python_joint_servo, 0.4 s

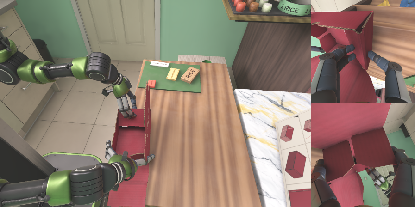R joints -13 -5 92 36 -45 -155, 469 29 45, -8 79 -61, -98 6 21, 126, tips 0 -94 133, 12 68 147, -12 75 146. L joints -4 -14 116 -21 -80 -82, 469 188 77, 39 -35 -85, 15 94 -32, 27, tips 0 18 144, 12 -28 147, -12 -24 146. Torso joints 605. Base. Camera 599 -277 663, -5 66 -75, 100 7 -1
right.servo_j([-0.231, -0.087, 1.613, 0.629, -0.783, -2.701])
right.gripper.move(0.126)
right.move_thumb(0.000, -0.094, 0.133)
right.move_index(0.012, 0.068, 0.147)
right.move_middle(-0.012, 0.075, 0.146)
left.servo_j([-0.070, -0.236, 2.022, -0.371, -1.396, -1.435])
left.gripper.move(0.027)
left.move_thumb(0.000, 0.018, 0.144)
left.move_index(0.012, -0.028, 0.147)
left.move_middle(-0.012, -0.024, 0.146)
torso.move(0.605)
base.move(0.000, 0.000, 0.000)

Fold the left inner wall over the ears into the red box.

right.servo_j([-0.236, -0.080, 1.605, 0.643, -0.792, -2.720])
right.move_thumb(0.000, -0.089, 0.137)
right.move_index(0.012, 0.064, 0.148)
right.move_middle(-0.012, 0.069, 0.148)
left.servo_j([-0.073, -0.233, 2.017, -0.365, -1.391, -1.434])
left.gripper.move(0.013)
left.move_thumb(0.000, 0.015, 0.143)
left.move_index(0.012, -0.020, 0.146)
